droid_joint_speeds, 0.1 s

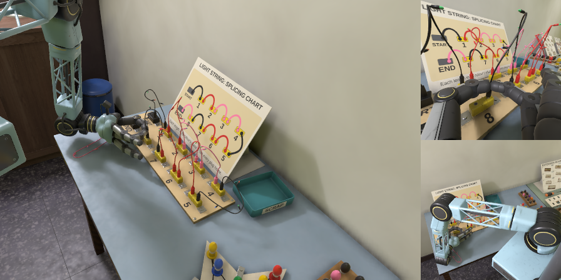R joints -24 89 10 89 86 -98 87, 669 61 73, 47 -88 -3, -88 -47 0, 0, tips 0 -12 160, 30 108 169, 0 8 162, -30 108 169. Torso joints 702. Base. Camera -15 -559 751, 70 36 -61, 52 -85 9

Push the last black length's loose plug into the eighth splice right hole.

[-0.01, 0.04, 0.00, -0.06, 0.00, 0.01, -0.02, 1.00, 0.000, 0.000, 0.000, 0.000, 0.000, 0.000, 0.000, 0.000, 0.000, 0.000, 0.000, 0.000, 0.000, 0.000, 0.000, 0.00]
